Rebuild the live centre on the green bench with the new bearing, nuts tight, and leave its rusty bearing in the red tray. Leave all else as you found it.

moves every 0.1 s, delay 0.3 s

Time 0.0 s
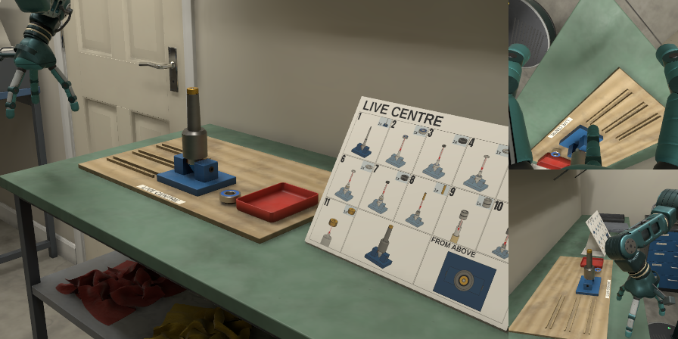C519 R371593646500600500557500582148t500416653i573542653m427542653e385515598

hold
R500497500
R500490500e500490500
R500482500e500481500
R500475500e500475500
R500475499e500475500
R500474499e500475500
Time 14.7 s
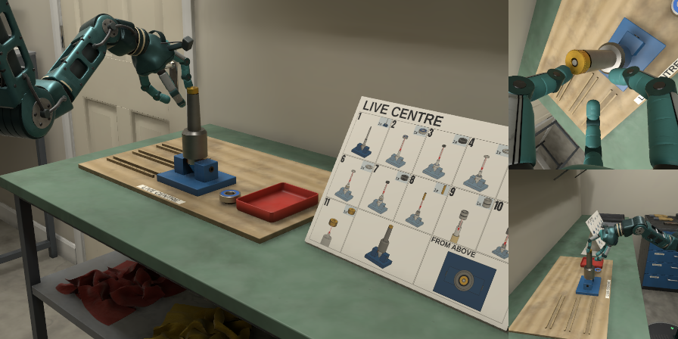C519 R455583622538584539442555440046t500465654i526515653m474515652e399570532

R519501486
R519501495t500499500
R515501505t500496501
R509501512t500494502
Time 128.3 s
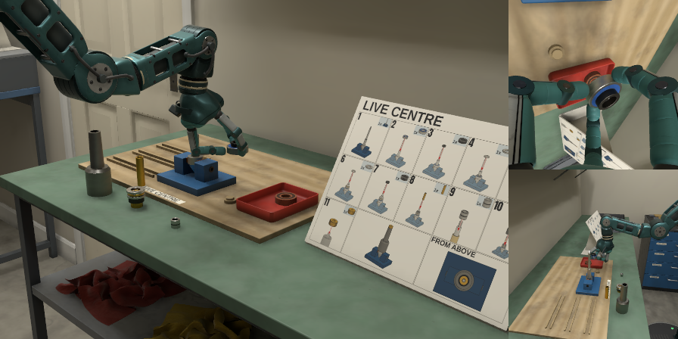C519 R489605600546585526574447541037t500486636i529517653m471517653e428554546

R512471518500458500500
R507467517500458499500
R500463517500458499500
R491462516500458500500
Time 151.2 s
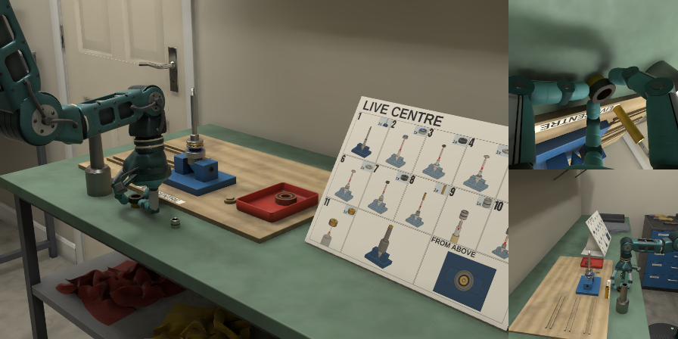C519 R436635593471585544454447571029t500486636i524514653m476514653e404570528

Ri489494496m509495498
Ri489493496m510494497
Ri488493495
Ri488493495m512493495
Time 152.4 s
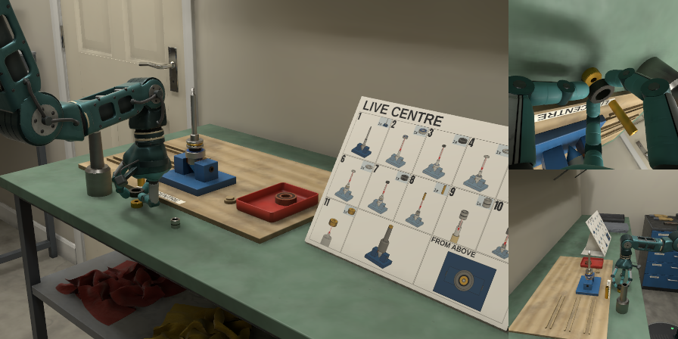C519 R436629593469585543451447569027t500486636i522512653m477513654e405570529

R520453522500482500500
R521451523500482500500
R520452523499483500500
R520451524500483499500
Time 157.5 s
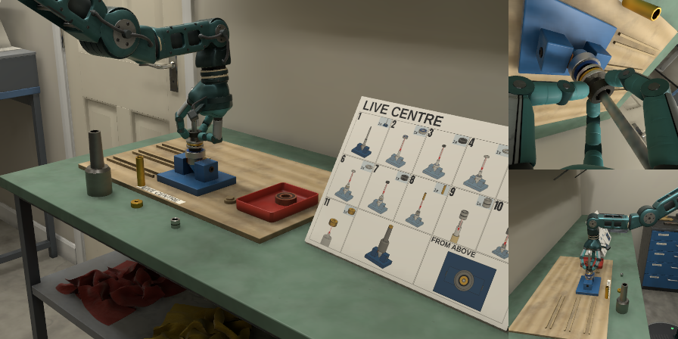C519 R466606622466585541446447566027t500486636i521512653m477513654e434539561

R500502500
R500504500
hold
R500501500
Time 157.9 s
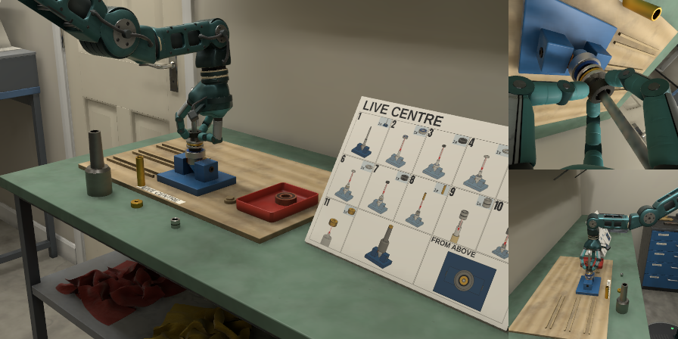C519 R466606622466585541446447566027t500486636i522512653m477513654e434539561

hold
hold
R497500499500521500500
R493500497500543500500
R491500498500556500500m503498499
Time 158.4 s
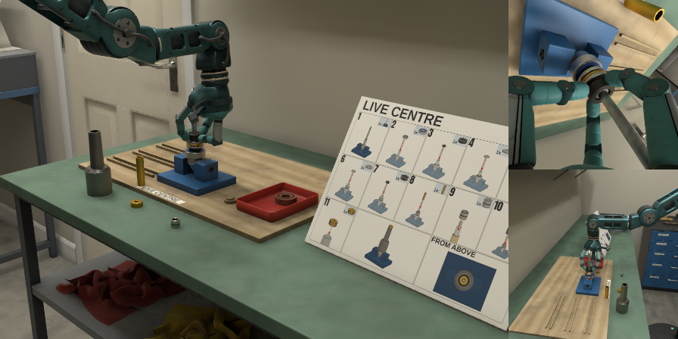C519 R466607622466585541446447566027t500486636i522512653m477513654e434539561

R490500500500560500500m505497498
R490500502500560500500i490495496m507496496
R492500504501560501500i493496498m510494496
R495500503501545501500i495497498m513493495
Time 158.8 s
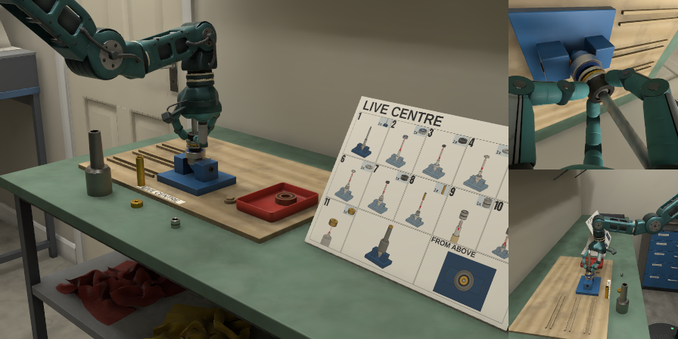C519 R464607622495585552492447585027t500486636i521512653m476514654e424552554

R498500501500522501500i496498499
hold
hold
Rm503498499
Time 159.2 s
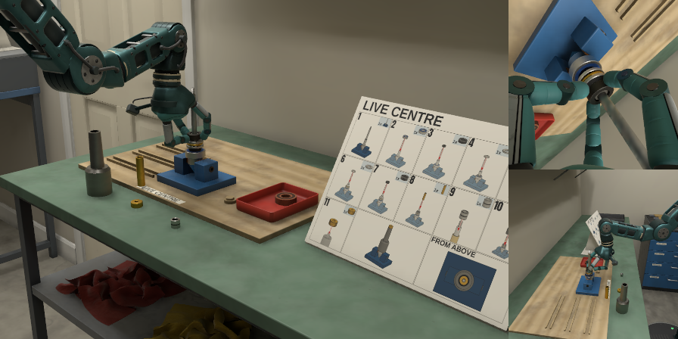C519 R462607623531585543550447569027t500486636i520512653m476514654e418554554

Rt500496503i498499499m500500501
Rt500480514i512507504m486508504
Rt500453519i530518504m470517503
Rt500444513i542524501m459524499
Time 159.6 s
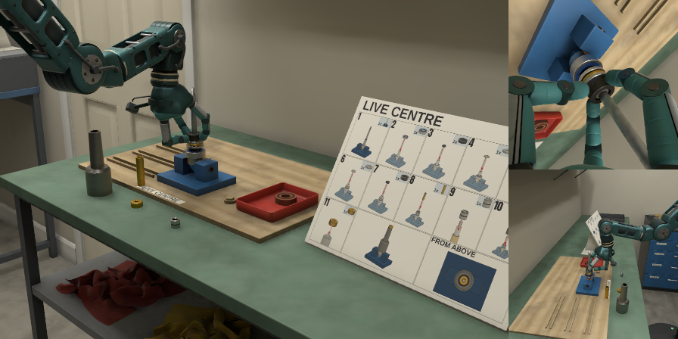C519 R462607622531585542551447568028t500486636i522513653m476514654e418554554

Rt500452502i540523495m463521495
Rt500473497
hold
Rt500496499
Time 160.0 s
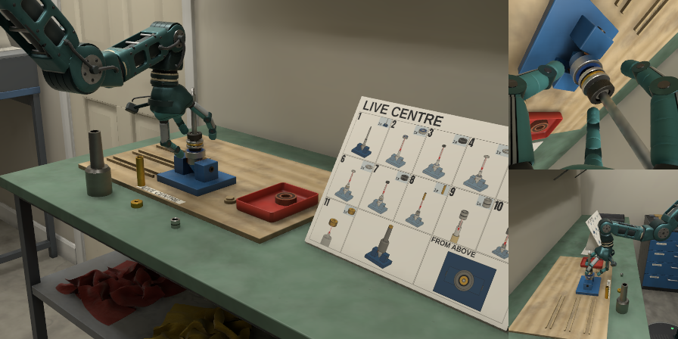C519 R462607622531585542551447568112t500434656i554531657m443533657e418554554

Ri502501500
hold
Rt500504500i494497501m504497501
Rt500511503i486492504m514492504
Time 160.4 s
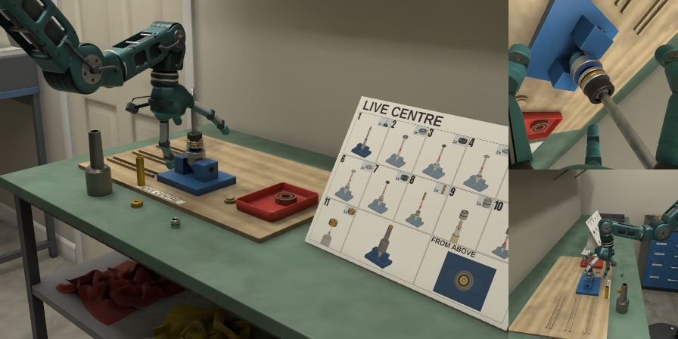C519 R462607622531585542551447568148t500416653i572542652m428542653e418554554

Rt500511503i487492504
Rt500511503i487493503m512493503
Rt500508501i491495501m508495501
Rt500506501m506496500
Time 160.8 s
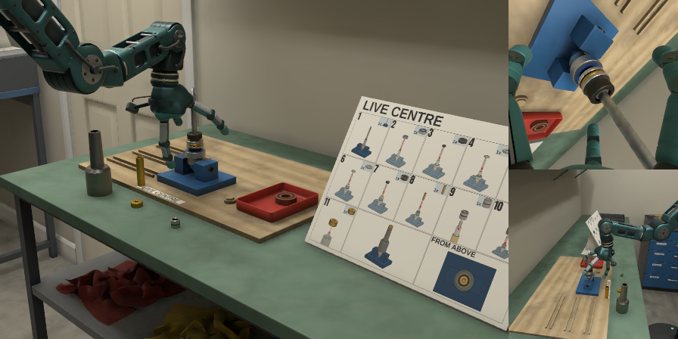C519 R462607622531585542551447568134t500422654i564537655m435537655e418554554

Rt500506501i495497500m505497500
Rt500506500i495497499m505497499
Ri495497499m505497499
Rt500505499i496497499m505497499
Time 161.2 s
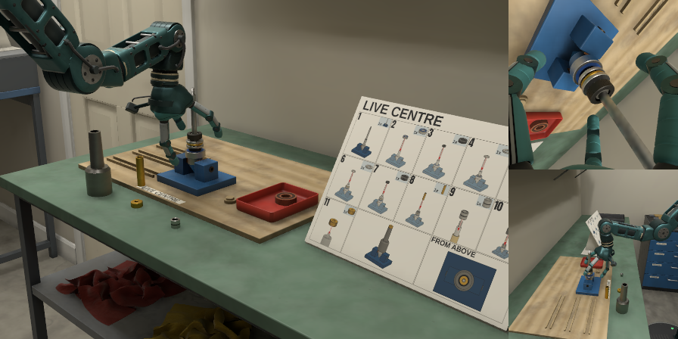C519 R462607622531585542551447568111t500432656i554531656m446531656e418554554

Rt500506499i495497499m505497499
Rt500507499m505497499
Rt500508498i496497498
R500499499501500499500t500499497i504502498m496502498
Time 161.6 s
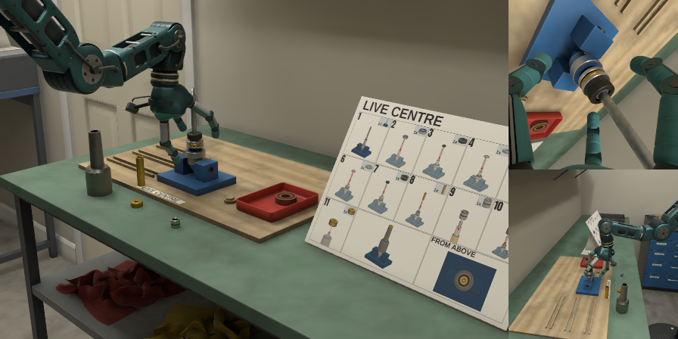C519 R462607622531585542551447568097t500440656i548528655m452528655e418554554

R498497497503500498500t500502498i500500498m500500498
R497494496505500496500t500507499i496498499m503498499
R497490496507500494500t500511499m508495499
R498487497509500493500t500505500m504498500
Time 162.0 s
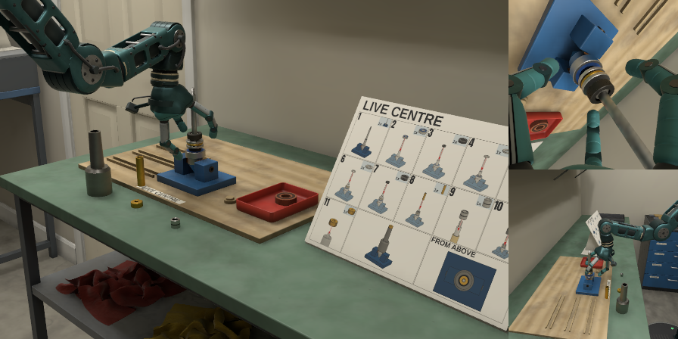C519 R462607622532584543550446568090t500445653i546526653m454527654e417556553

R499486499511500492500t500503500i496498500m504498500
R501486501511500492500t500511498i486492497m513492497
R502487502511500492500t500502500i498499500m502499500
R503489504509500493500t500499500
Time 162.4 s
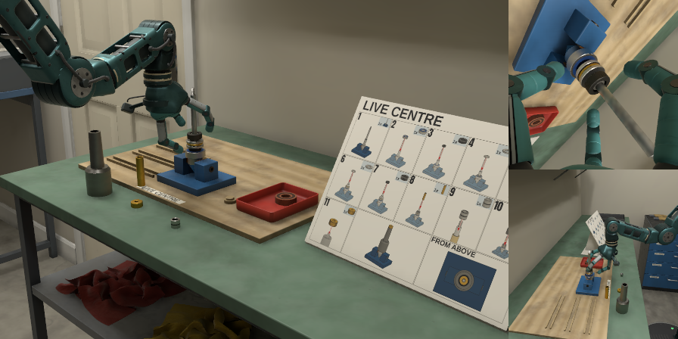C519 R461602621539576552545435561077t500454653i541524653m460523653e412561546

R503493505506500495500
R503496504503500497500
R502498502502500499500
hold
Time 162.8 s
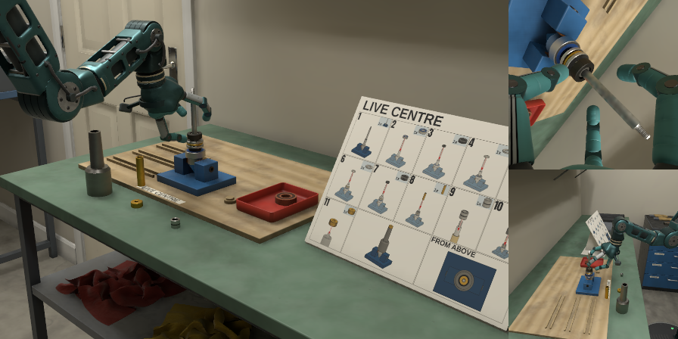C519 R463597623546564562538423551069t500457652i537521652m463521653e409564542

R500500500
hold
R507500497
R519500492
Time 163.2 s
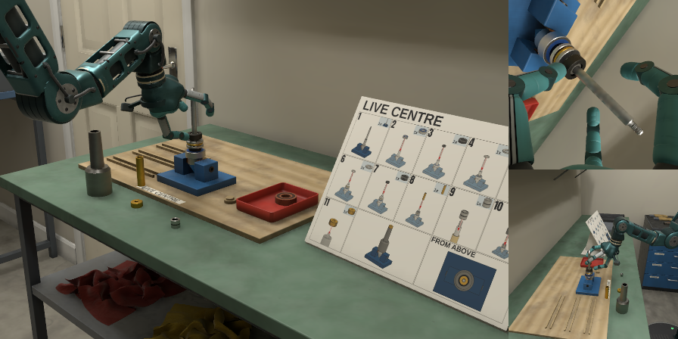C519 R463596623547561563537421549071t500456652i538522653m462522653e409564541

R525500499
R522500515
R510500519
R495500507
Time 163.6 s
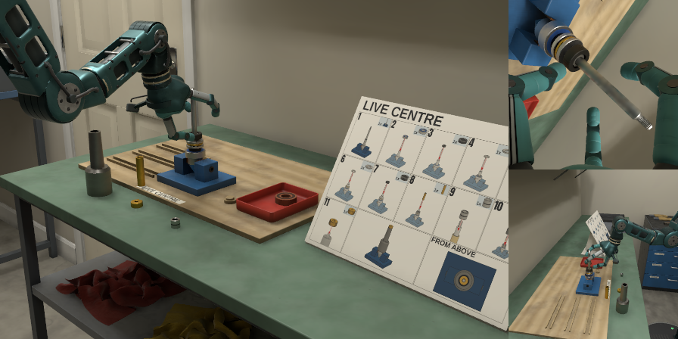C519 R469596622547561563537421549072t500456652i538522653m462522653e412563542

R483500498
R477500500
R476500507t500499500
R477500518
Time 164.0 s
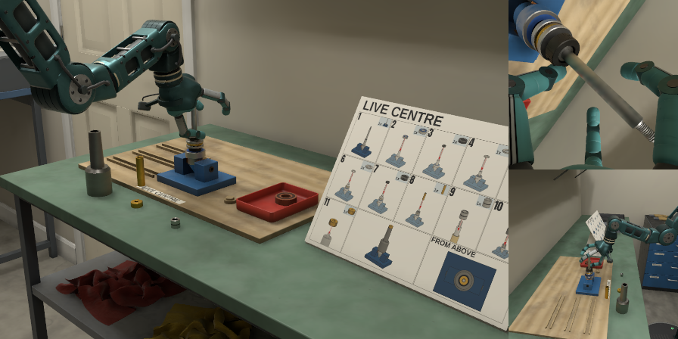C519 R471596625548561563537421549071t500456652i538522653m462522653e413562544

R485501527
R497502529
R500501514t500505500
R490501489
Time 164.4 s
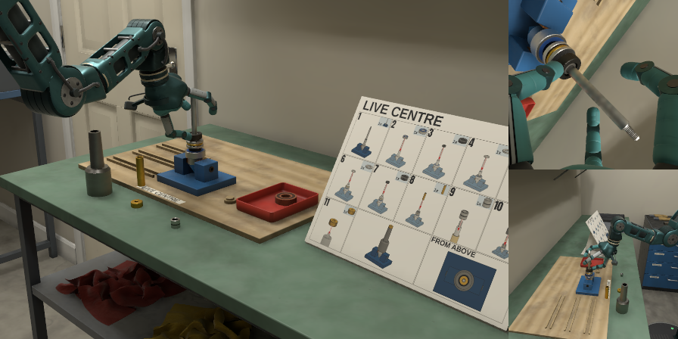C519 R463596628547562563537422551074t500452652i538522653m462522653e411562546

R495499470t500501500
R520498464
R536499480
R530502508
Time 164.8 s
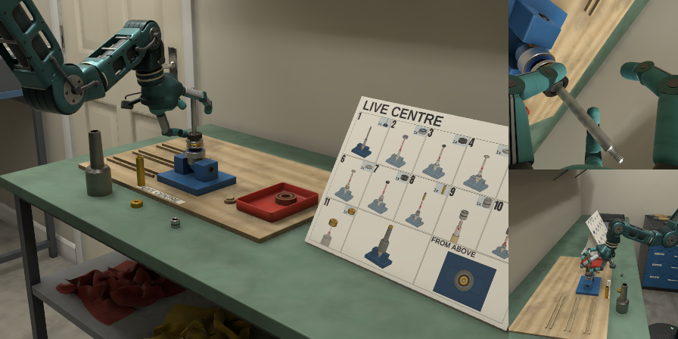C519 R461597628547562563537421550071t500456652i538522653m462522653e409563544

R513502520
R496501509
R483499499
R476499499
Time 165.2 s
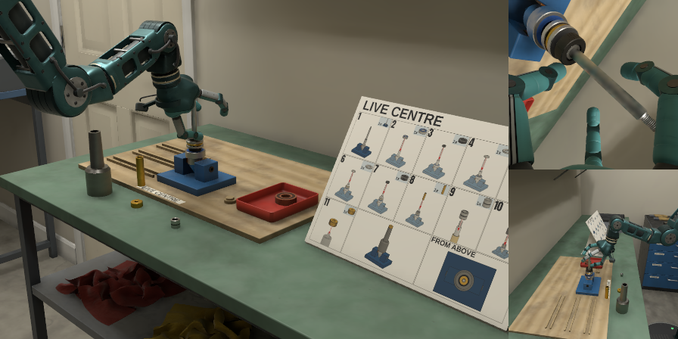C519 R472597626547562563537421549072t500456652i538522653m462522653e415561545

R475499507t500499500
R479499518
R489500525
R499501527t500504500
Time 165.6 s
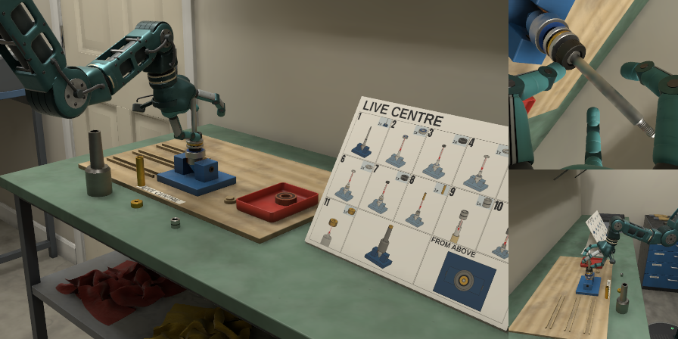C519 R465596625547562563536422550074t500452653i538522653m462522653e411563544

R500500514t500506500
R489500490t500506500
R494500471
R521499465t500499500
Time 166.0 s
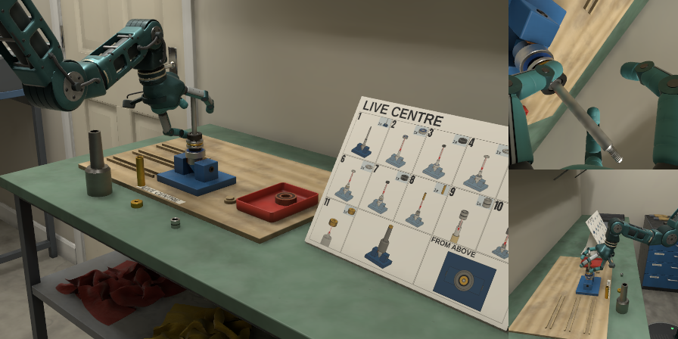C519 R463596633547562563537421550072t500455653i538522653m462522653e411560549

R536499480
R530501508
R513502520
R496501509
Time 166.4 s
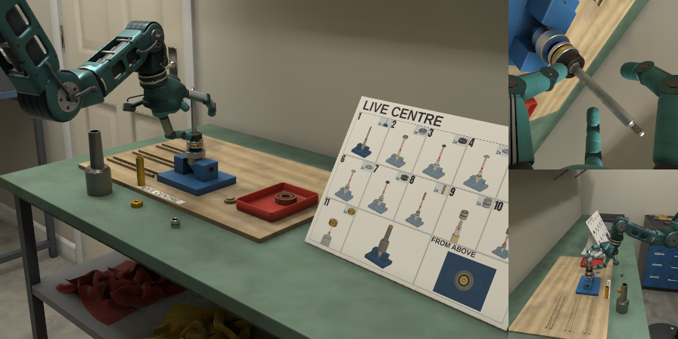C519 R468596622547561564537421549071t500456653i538522653m462522653e412563542

R483500498
R476499499
R475499507
R478499518
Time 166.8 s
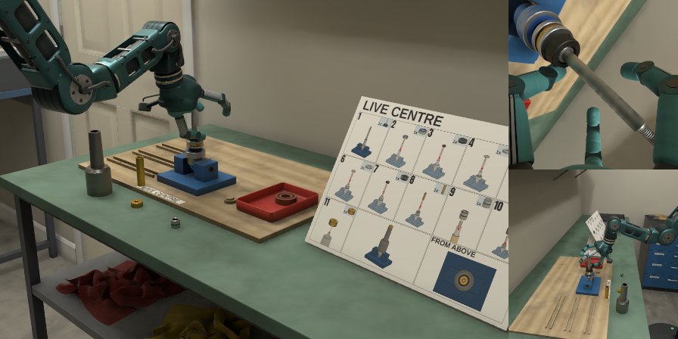C519 R471597625548562563537421549071t500456653i538522653m462522653e413562544

R487501526
R498501528t500504500
R500500514t500505500
R490500489
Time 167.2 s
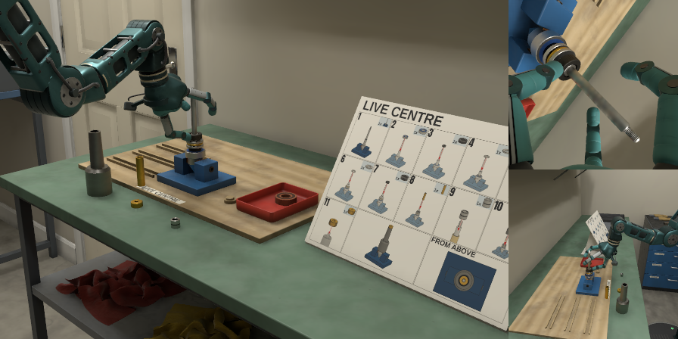C519 R463596629547562563537422550074t500452653i538522653m462522653e411562546

R494500470
R520499465t500499500
R536499481t500499500
R530501508
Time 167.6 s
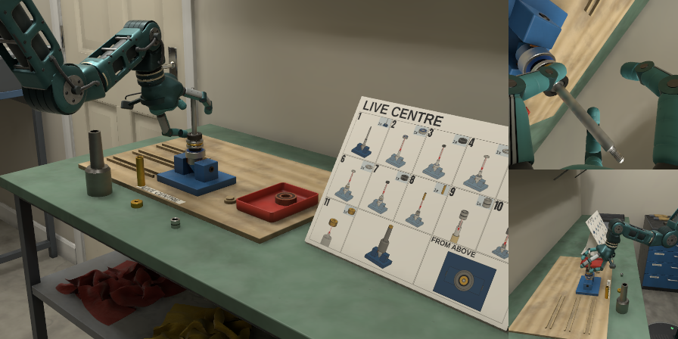C519 R461597628547562563537421550071t500457653i538522653m462522653e409563544

R513502519
R496501509
R483499499
R477499499
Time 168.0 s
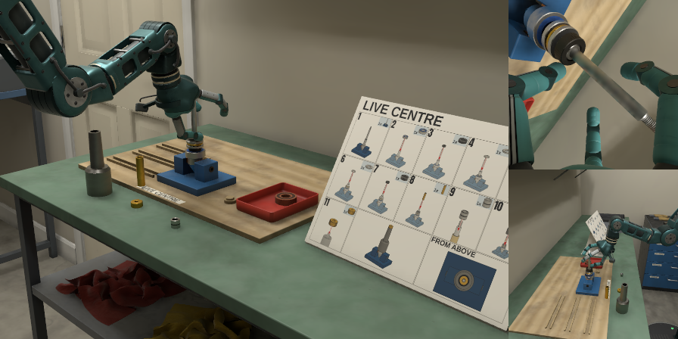C519 R473597626547562563537421550072t500455653i538522653m462522653e415561545

R476499507
R478499518
R488500525
R499501527t500505500
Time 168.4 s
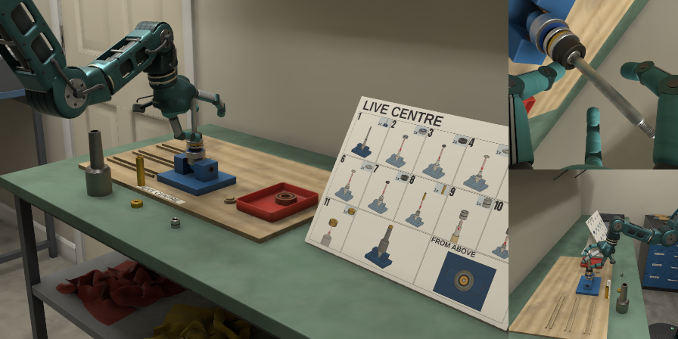C519 R467597624547562563536422550074t500453653i538522653m462522653e411563544

R500500513t500506500
R489500490t500506499
R494500471
R521499465t500499500
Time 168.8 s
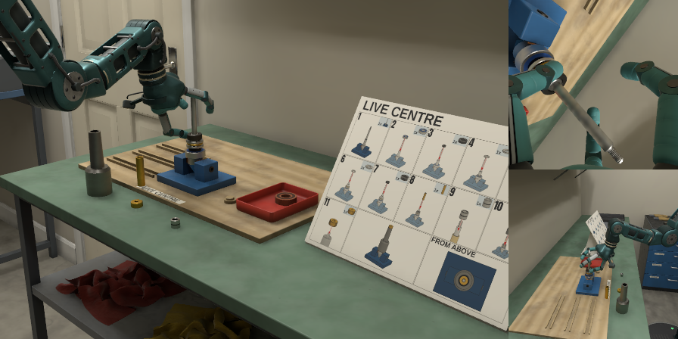C519 R463597633547562563537421550072t500455653i538522653m462522653e411560548

R537499481
R531501508
R513502520t500499500
R495501509
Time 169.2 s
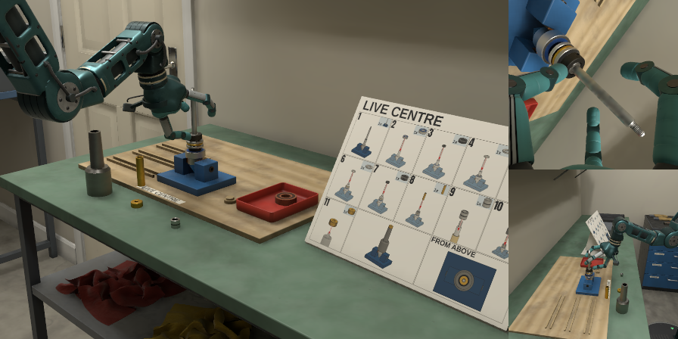C519 R468596622547561564537421549071t500457652i538522653m462522653e412563542

R483500498
R476499498t500499500
R475499506
R477499518t500499500
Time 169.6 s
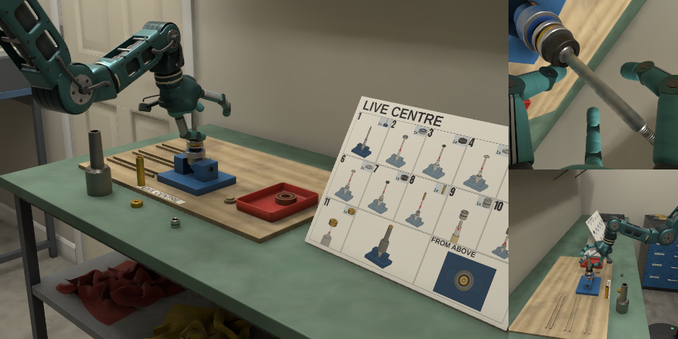C519 R471597625548562563537421549071t500457652i538522653m462522653e413562544

R487501526
R498501528t500503500
R501500513t500505500
R490500489
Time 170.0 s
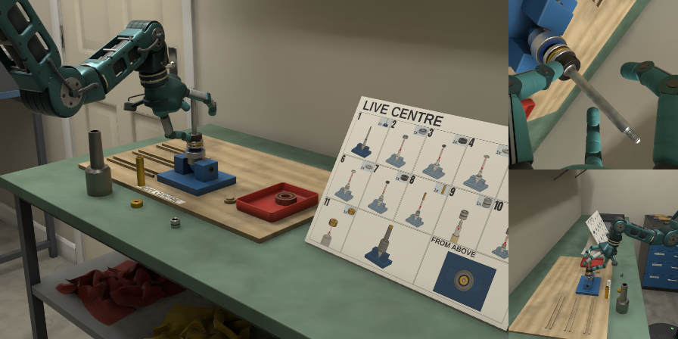C519 R462597629547562563537422550074t500452652i538522653m462522653e411562546

R487500473t500503500
R500498472t500501500
R511499482t500499500
hold
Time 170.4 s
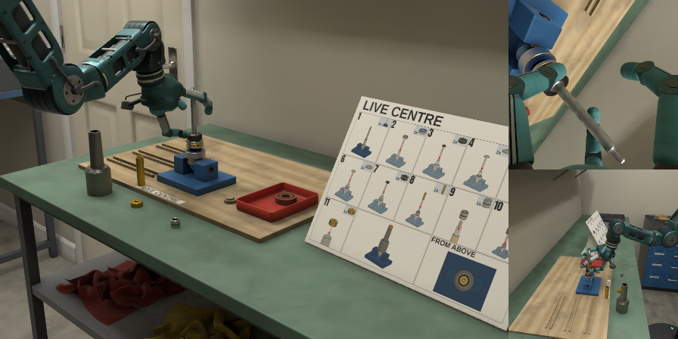C519 R460597628547562563537421550071t500457652i538522653m462522653e409564544

hold
hold
hold
R512499494
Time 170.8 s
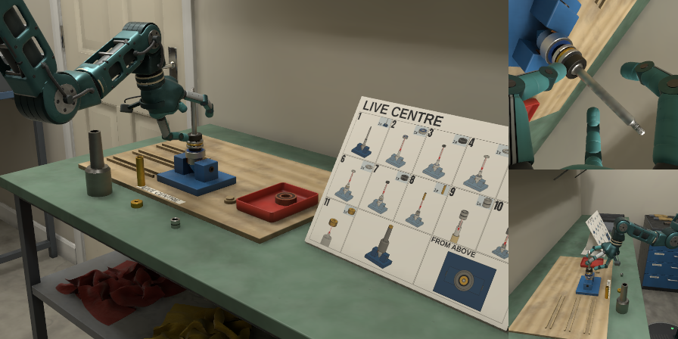C519 R463597623547562563537421549072t500456652i538522653m462522653e409565541

R524499492
R526500505
R517501520
R502500516
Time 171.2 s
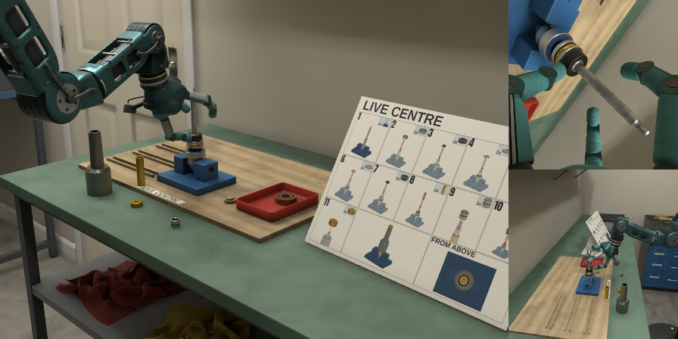C519 R468597622547561563537421549072t500456652i538522653m462522653e412564541

R489500502
R479499498
R475499502
R476499513
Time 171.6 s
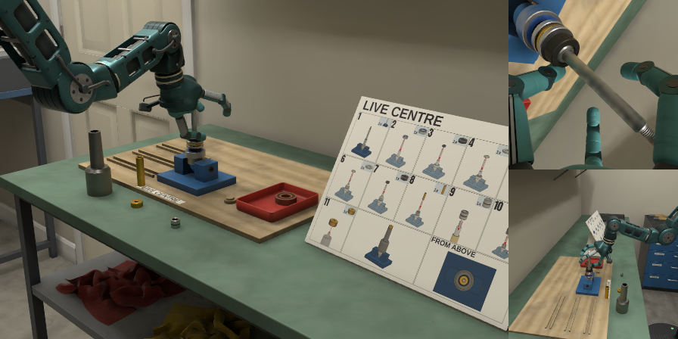C519 R472597626548562563537421549072t500456652i538522653m462522653e414561545

R482500523
R493501527t500504500
R502501523t500506500
R496501501t500506500
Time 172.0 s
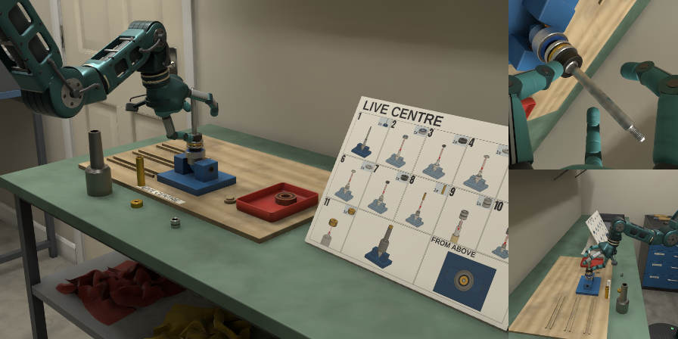C519 R463597627547562563537422550075t500451653i538522653m462522653e411562546

R488500479
R506499466t500499500
R531498469
R535500493
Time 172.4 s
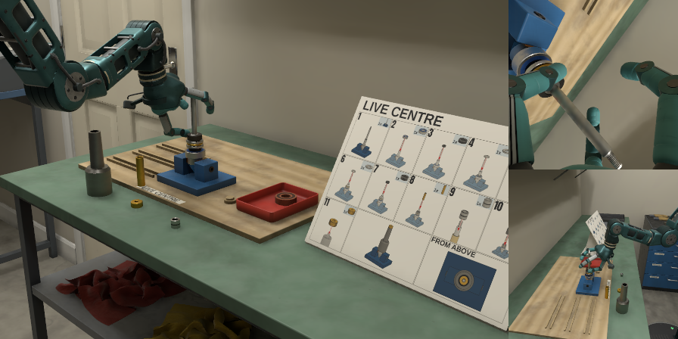C519 R461597630547562563537422550071t500457653i538522653m462522653e409563545

R522502517
R504501517
R490500503
R479499498
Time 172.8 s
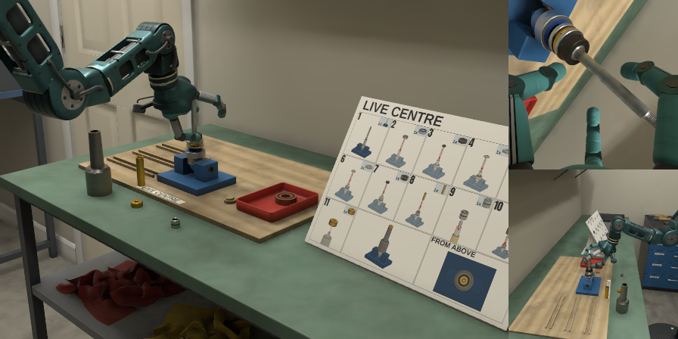C519 R472597625547561564537421549072t500456653i538522653m462522653e414561545

R475499502
R475499512
R481500523
R493501527
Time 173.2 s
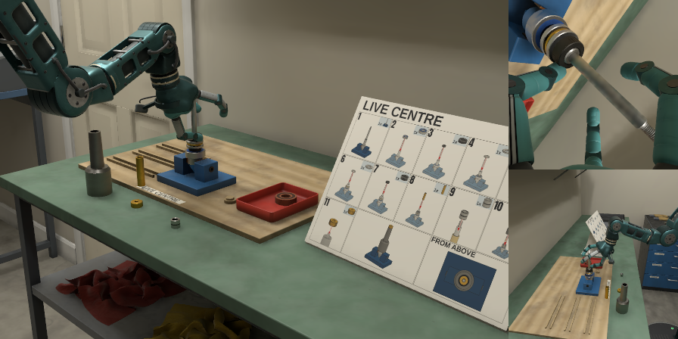C519 R469597624548562562536421550073t500455653i538522653m462522653e412563544

R501501524t500505500
R496500502t500506500
R488499479
R505499467t500500499
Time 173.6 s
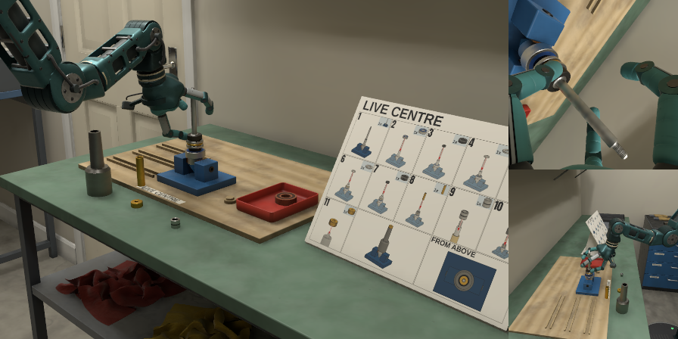C519 R463597633547562563537422550073t500454653i538522653m462522653e411560548

R528499471t500499500
R530500489
R517502506
R501501511
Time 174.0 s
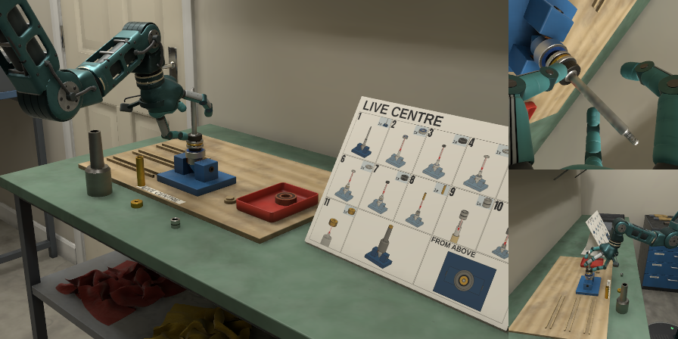C519 R466597623547561564537421549071t500456652i538522653m462522653e411564542

R490501507
R484499505
R482499508
R483500513
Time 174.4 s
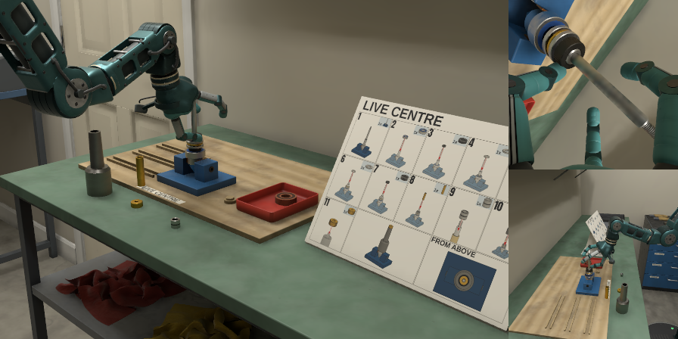C519 R470597624548562563537421550072t500456653i538522653m462522653e413563543

R488501516
R492501517
R495500514t500504500
R494499502
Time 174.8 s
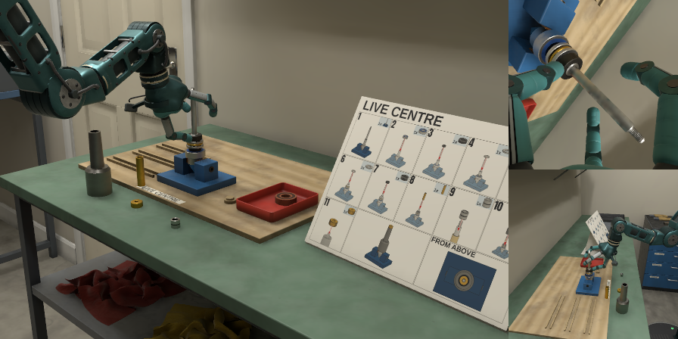C519 R463597627547562563537422550074t500453653i538522653m462522653e410563545

R492499489t500503500
R499500482
R508500482t500499500
R509500489
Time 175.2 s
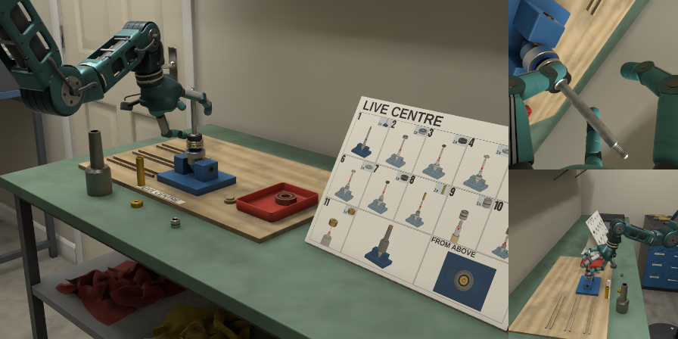C519 R461597628547562563537421550071t500456653i538522653m462522653e409563544

R505501496
hold
hold
R499501498498493501500t500503500i497498500m503498500
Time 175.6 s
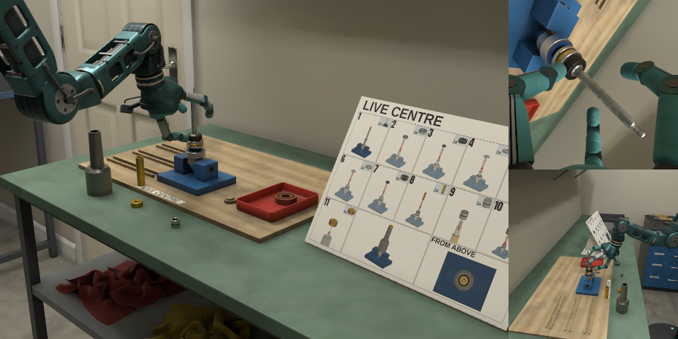C519 R463597623547562563537421549072t500456653i538522653m462522653e409565541

R500503495496484502500t500509500i492496500m508496500
R504507494493471503500t500506499i493496499m507496499
R507511496490461503500t500522493i473485490m527485490
R510512500488453503500t500503500i497498500m503498500
